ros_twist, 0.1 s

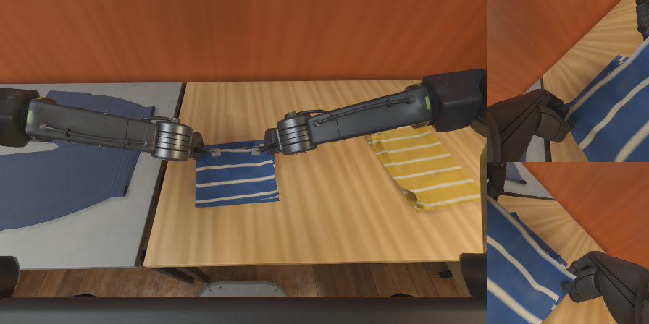R 492 -79 858, -1 0 -100, 99 13 -1, 0, tips 15 42 101, 19 52 106, 4 50 105, -11 44 102, -23 46 92. L 477 126 859, -1 0 -100, -100 -5 1, 0, tips 13 -41 100, 18 -52 105, 3 -51 105, -11 -45 103, -24 -46 92. Base. Head 0 54. Camera 127 0 1327, 58 0 -82, 0 -100 0

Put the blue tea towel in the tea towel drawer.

right_twist: {linear: {x: -0.012, y: 0.000, z: 0.110}, angular: {x: 0.00, y: -0.04, z: 0.00}}
right_gripper: {position: 0.000}
right_thumb: {thumb_x: 0.000, thumb_y: 0.000, thumb_z: 0.000}
right_index: {index_x: 0.000, index_y: 0.000, index_z: 0.000}
right_middle: {middle_x: 0.000, middle_y: 0.000, middle_z: 0.000}
right_ring: {ring_x: 0.000, ring_y: 0.000, ring_z: 0.000}
right_little: {little_x: 0.000, little_y: 0.000, little_z: 0.000}
left_twist: {linear: {x: -0.009, y: 0.002, z: 0.109}, angular: {x: 0.00, y: 0.00, z: 0.00}}
left_gripper: {position: 0.000}
left_thumb: {thumb_x: 0.000, thumb_y: 0.000, thumb_z: 0.000}
left_index: {index_x: 0.000, index_y: 0.000, index_z: 0.000}
left_middle: {middle_x: 0.000, middle_y: 0.000, middle_z: 0.000}
left_ring: {ring_x: 0.000, ring_y: 0.000, ring_z: 0.000}
left_little: {little_x: 0.000, little_y: 0.000, little_z: 0.000}
cmd_vel: {linear: {x: 0.000, y: 0.000}, angular: {z: 0.00}}
head: {pan: 0.00, tilt: 0.00}
